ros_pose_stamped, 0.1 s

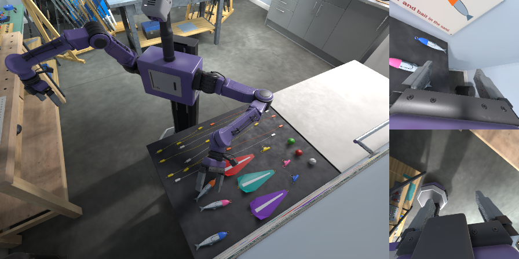R 488 -468 272, 0 0 -100, 0 -100 0, 94. L 593 421 188, 85 8 -51, 43 -65 63, 94. Base. Camera 844 452 934, -55 -21 -81, -36 93 1
right_pose: {position: {x: 0.4885, y: -0.4682, z: 0.2723}, orientation: {x: -1.000, y: 0.000, z: 0.000, w: 0.000}}
right_gripper: {position: 0.0940}
left_pose: {position: {x: 0.5935, y: 0.4206, z: 0.1879}, orientation: {x: 0.782, y: 0.381, z: 0.460, w: 0.176}}
left_gripper: {position: 0.0940}
base: {forward: 0.0000, left: 0.0000, turn_left: 0.000}

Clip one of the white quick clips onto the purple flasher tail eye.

right_pose: {position: {x: 0.4880, y: -0.4680, z: 0.2726}, orientation: {x: -1.000, y: 0.000, z: 0.000, w: 0.000}}
left_pose: {position: {x: 0.4923, y: 0.5304, z: 0.1207}, orientation: {x: 0.728, y: 0.592, z: 0.344, w: 0.048}}
